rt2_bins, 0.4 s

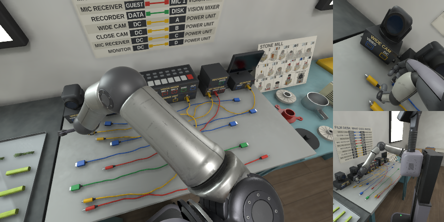R 599 24 41, 9 18 -98, 91 -42 0, 14, tips 14 21 90, 14 58 92, 5 37 62, -8 34 55. Base. Head -35 52. Camera 113 -43 631, 50 -35 -79, -57 -82 0

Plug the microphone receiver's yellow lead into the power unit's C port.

0 128 130 125 128 128 127 212 128 128 128 128 128 128 128 128 128 128 128 128 128 128 128 128 128
